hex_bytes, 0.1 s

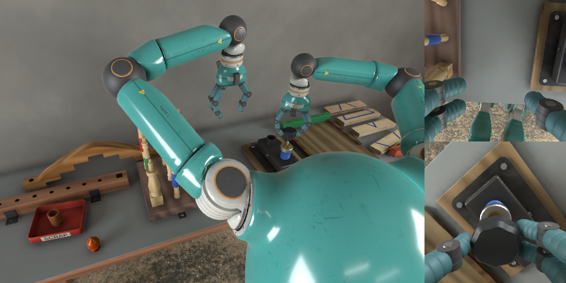R 267 563 793, 0 100 0, -96 0 28, 37, tips 0 -28 145, 12 26 146, -12 27 146. L 55 449 746, 1 100 1, 93 -1 37, 54, tips 0 36 145, 12 -35 146, -12 -35 147. Base. Camera 742, 0 61 79, 100 0 0

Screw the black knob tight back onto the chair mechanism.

801804808800800800D16800800800800800800800800800800800800800800800906800800800800800800800800800800800800
